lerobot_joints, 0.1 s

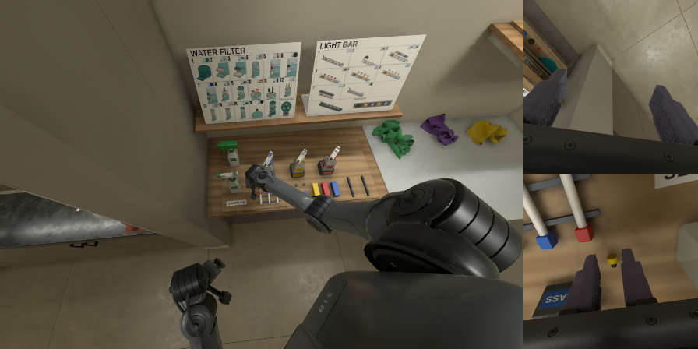R joints 13 6 1 52 -2 -60 44, 478 -327 909, 8 -8 -99, 71 71 0, 26. L joints -10 7 -30 120 2 -107 29, 309 91 1148, 0 0 -100, 0 100 0, 94. Torso joints 774. Base. Head -50 65. Camera 199 -47 1886, 28 -33 -90, -77 -64 0
{"right_j1.pos": 13.1, "right_j2.pos": 5.8, "right_j3.pos": 1.2, "right_j4.pos": 51.9, "right_j5.pos": -1.7, "right_j6.pos": -60.1, "right_j7.pos": 44.4, "right_grip.pos": 28, "left_j1.pos": -10.4, "left_j2.pos": 7.0, "left_j3.pos": -30.4, "left_j4.pos": 119.8, "left_j5.pos": 2.3, "left_j6.pos": -107.3, "left_j7.pos": 28.9, "left_grip.pos": 100, "t1.pos": 774.2, "forward.pos": 0.0, "left.pos": 0.0, "turn_left.pos": 0.0, "pan.pos": -50.0, "tilt.pos": 64.5}

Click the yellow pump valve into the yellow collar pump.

{"right_j1.pos": 16.3, "right_j2.pos": 5.8, "right_j3.pos": 0.8, "right_j4.pos": 43.5, "right_j5.pos": -1.3, "right_j6.pos": -54.9, "right_j7.pos": 44.1, "right_grip.pos": 28, "left_j1.pos": -10.4, "left_j2.pos": 7.0, "left_j3.pos": -30.4, "left_j4.pos": 119.8, "left_j5.pos": 2.3, "left_j6.pos": -107.3, "left_j7.pos": 28.9, "left_grip.pos": 100, "t1.pos": 774.2, "forward.pos": 0.0, "left.pos": -0.1, "turn_left.pos": 0.0, "pan.pos": -50.0, "tilt.pos": 64.5}
